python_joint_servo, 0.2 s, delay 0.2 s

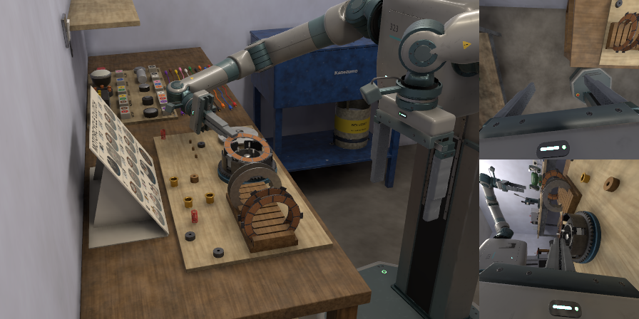R joints 38 57 -49 80 -40 92 -10, 487 -295 911, -33 91 -26, 9 -24 -97, 3. L joints -26 121 27 124 112 -73 45, 455 391 1081, 0 0 -100, 0 -100 0, 128. Torso joints 717. Base. Camera 1021 976 1552, -36 -81 -46, -91 41 -2
right.servo_j([0.665, 0.999, -0.848, 1.401, -0.694, 1.612, -0.182])
right.gripper.move(0.003)
left.servo_j([-0.462, 2.109, 0.478, 2.165, 1.952, -1.272, 0.786])
left.gripper.move(0.128)
torso.move(0.717)
base.move(0.000, 0.000, 0.000)

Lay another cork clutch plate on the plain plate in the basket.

right.servo_j([0.654, 0.985, -0.854, 1.376, -0.707, 1.614, -0.207])
right.gripper.move(0.000)
